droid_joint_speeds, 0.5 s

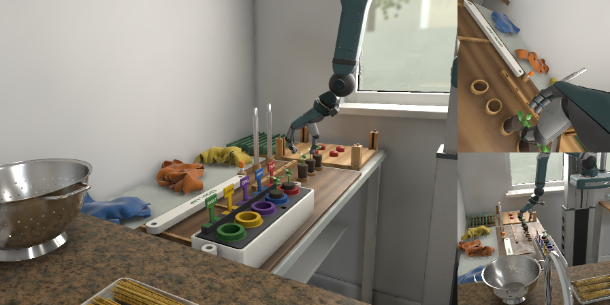R joints 86 55 117 -29 -8, 106 -496 118, -9 -1 -100, 19 -98 0, 41, tips 15 19 124, 21 75 125, 4 75 125. Torso joints 824. Base. Camera 1188 -27 427, -79 -56 -26, -57 82 -4

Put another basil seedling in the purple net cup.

[0.00, 0.26, -0.14, -0.13, 0.00, 0.67, 0.000, 0.008, 0.000, 0.000, -0.010, 0.000, 0.000, -0.010, 0.000, 0.000, 0.000, 0.000, 0.000]
